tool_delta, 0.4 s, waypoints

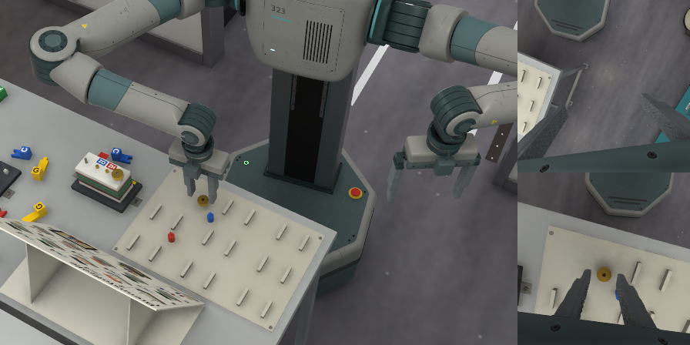R -105 1384 925, 0 100 0, 93 0 -37, 44. L 366 1188 803, 0 100 0, 100 0 8, 128. Base. Camera 2279, 2 81 58, 100 -2 0

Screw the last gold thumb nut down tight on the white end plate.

R500500519 L500500500 B500500500
